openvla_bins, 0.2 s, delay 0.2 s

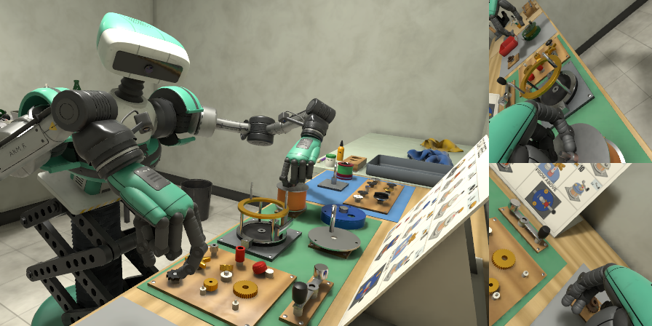R -104 132 482, -6 97 25, 96 12 -26, 38, tips 15 20 125, 24 74 125, 6 73 125, -10 40 66, -22 39 59. L 129 65 944, -6 97 25, 52 -19 83, 1, tips 17 -34 106, 22 -56 108, 6 -43 68, -10 -40 61, -21 -39 55. Base. Camera 356, 5 -97 -25

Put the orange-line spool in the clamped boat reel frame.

128 128 128 128 128 128 101 128 128 128 128 128 128 128 128 128 128 128 128 128 128 128 128 120 126 128 128 128 0 129 126 126 129 130 126 128 128 127 128 128 128 128 128 127 128 128 128
